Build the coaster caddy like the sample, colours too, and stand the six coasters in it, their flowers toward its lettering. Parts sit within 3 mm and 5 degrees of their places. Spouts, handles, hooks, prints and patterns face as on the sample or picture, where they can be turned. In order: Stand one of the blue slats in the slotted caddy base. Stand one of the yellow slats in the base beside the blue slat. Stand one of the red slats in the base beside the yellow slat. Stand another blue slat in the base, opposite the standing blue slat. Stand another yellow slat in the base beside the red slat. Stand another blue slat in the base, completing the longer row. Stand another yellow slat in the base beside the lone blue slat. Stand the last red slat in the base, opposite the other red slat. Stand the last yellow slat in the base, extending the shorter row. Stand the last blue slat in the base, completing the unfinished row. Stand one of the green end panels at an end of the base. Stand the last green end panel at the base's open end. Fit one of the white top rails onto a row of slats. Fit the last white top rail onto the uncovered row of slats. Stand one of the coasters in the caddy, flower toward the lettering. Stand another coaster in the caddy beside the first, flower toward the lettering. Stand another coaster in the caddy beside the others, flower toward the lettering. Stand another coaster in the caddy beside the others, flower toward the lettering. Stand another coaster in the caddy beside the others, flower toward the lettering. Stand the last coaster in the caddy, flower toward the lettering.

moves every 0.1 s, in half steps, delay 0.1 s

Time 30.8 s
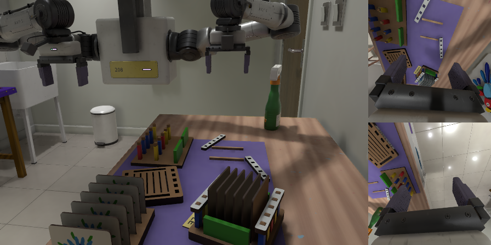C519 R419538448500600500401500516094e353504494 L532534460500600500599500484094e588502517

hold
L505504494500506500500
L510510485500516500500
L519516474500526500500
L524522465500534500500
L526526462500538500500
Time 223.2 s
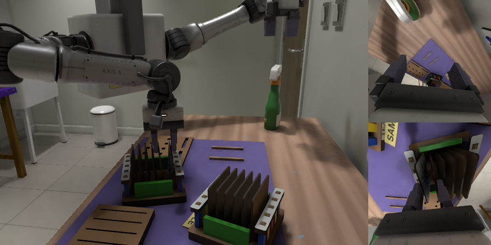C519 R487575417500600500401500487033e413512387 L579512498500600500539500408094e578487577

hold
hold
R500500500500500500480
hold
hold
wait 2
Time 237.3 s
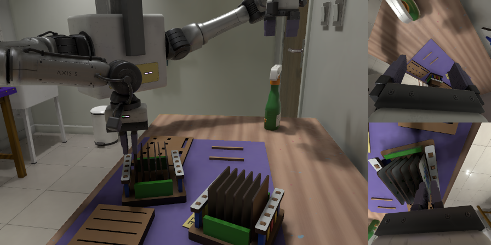C519 R467574414500600500401500487011e390512388 L579512498500600500539500408094e578487577

R500498500
R500492500
R504488501
R523488503
R549488507500500500497
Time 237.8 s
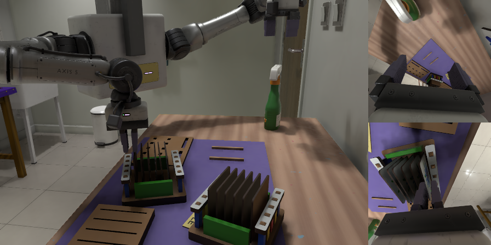C519 R467572414500600500401500487011e392511388 L579512498500600500539500408094e578487577

R570492509
R576500511
R562508510
R543510507
R523510503
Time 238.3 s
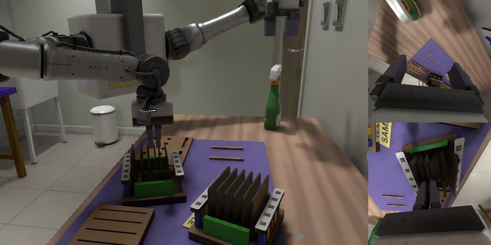C519 R484572416500600500401500487006e409511387 L579512498500600500539500408094e578487577

R512512502
R504512501
R500508500
R499504502
hold
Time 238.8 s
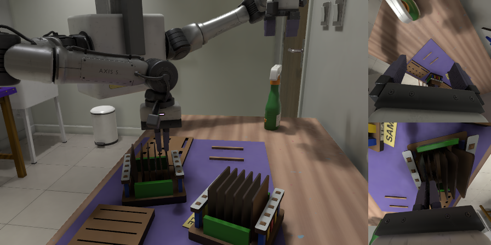C519 R486574417500600500401500487006e411512387 L579512498500600500539500408094e578487577

R502504501
R504504501e509492502
R506504502e507494501
R506504502
R504504501
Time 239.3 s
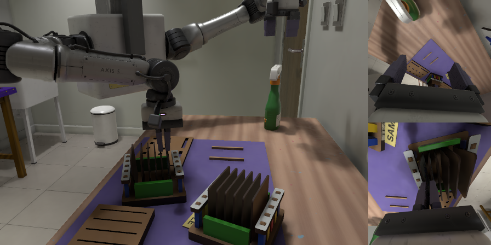C519 R487574417500600500401500487006e412511387 L579512498500600500539500408094e578487577

R502504501
R502504501
hold
R500502500
hold
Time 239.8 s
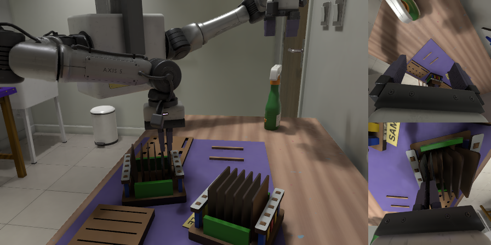C519 R488574417500600500401500487006e413512387 L579512498500600500539500408094e578487577

hold
R497504500
R494504501
R493504499
R493504499
hold
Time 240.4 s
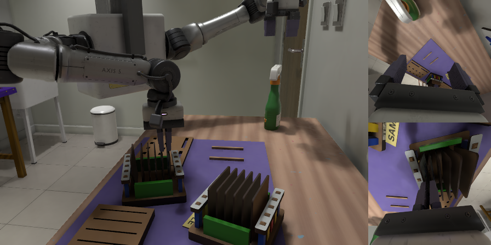C519 R487574417501600500401501487006e413512387 L579512498500600500539500408094e578487577

R499504502
R502504501
R502504501
hold
hold
hold
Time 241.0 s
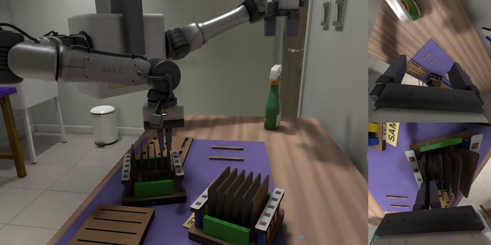C519 R488574417500600500401500487006e413512387 L579512498500600500539500408094e578487577

R500502500
hold
R500500500
R500496500
R500490500
R496488499
R475488495
R450490492
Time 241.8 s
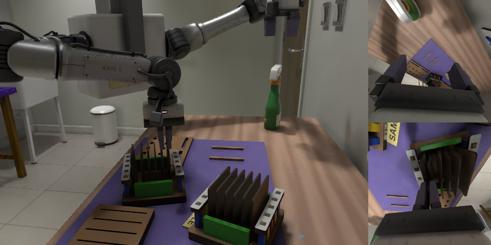C519 R488572417500600500401500487006e413511387 L579512498500600500539500408094e578487577

R422494488
R405498486
R409502487
R425506490e420500509
R454510493e452500507
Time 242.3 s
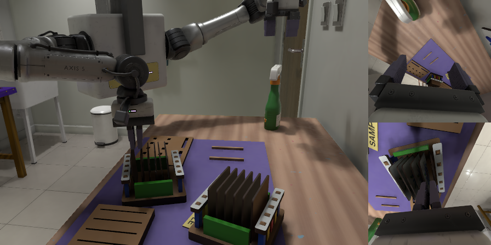C519 R468571414501600500401501487006e392512388 L579512498500600500539500408094e578487577

R480514496
R496520499
R502524501
R504516501
R507506501
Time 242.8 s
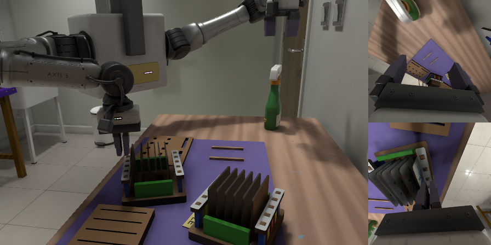C519 R462576414500600500401500487006e386514388 L579512498500600500539500408094e578487577

R507500501
R507498501
hold
R506500499
R506500499
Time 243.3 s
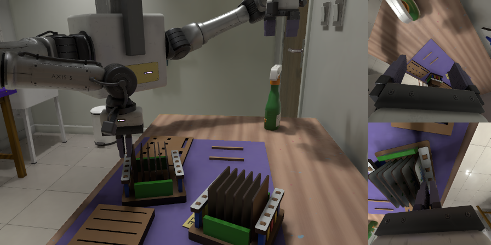C519 R464576414500600500401500487006e388513388 L579512498500600500539500408094e578487577

R504500501
hold
R502500501
hold
R503500500
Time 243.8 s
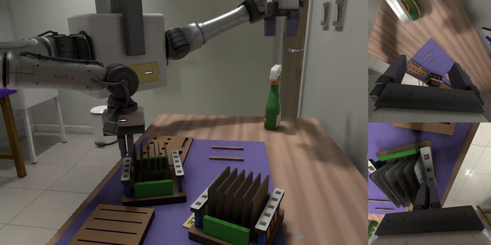C519 R465576414500600500401500487006e389513388 L579512498500600500539500408094e578487577

hold
hold
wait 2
R497500500
R496500499
R496500499
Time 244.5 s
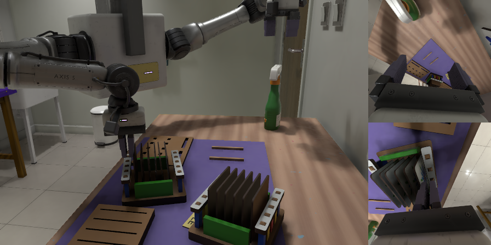C519 R465576414500600500401500487006e388513388 L579512498500600500539500408094e578487577

R493494499
R493488499
R497480500
R507478501
R535480505
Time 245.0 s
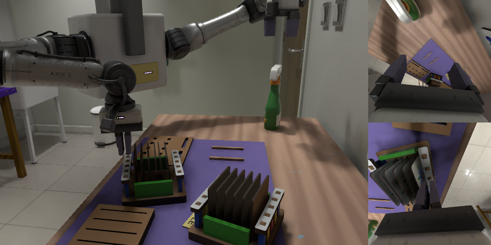C519 R463574414500600500401500487006e387513388 L579512498500600500539500408094e578487577

R565488509
R585494513
R585502513e592494498
R566508511e576494503
R546512507
